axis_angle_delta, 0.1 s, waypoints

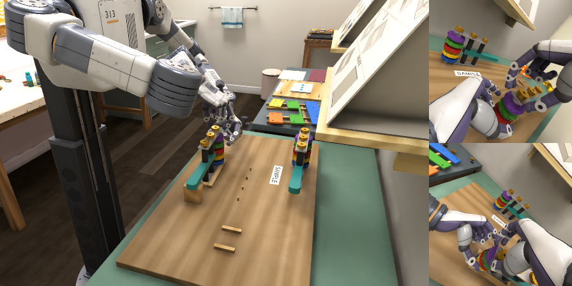R 366 102 160, 0 0 -100, 99 11 0, 36, tips 15 21 125, 24 72 125, 6 72 125, -10 40 66, -21 39 59. L 372 107 103, -23 -91 -34, -97 24 0, 43, tips 14 -7 124, 15 -87 126, 6 -43 74, -10 -40 66, -22 -39 59. Base. Camera 687 -747 567, -32 83 -46, 93 36 -1

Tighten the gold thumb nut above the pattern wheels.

right position: 0.0 -1.4 0.0; rotation: 0.00 0.00 1.00 11.2; gripper: 3.6; thumb: 0.0 0.0 0.0; index: 0.0 0.0 0.1; middle: 0.0 0.0 0.0; ring: 0.0 0.0 0.0; little: 0.0 0.0 0.0
left position: -0.1 -1.4 0.0; rotation: 0.97 -0.23 0.09 0.2; gripper: 4.3; thumb: 0.0 0.0 0.0; index: 0.0 0.0 0.0; middle: 0.0 0.0 0.0; ring: 0.0 0.0 -0.1; little: 0.0 0.0 0.0
base: 0.0 0.0 0.0
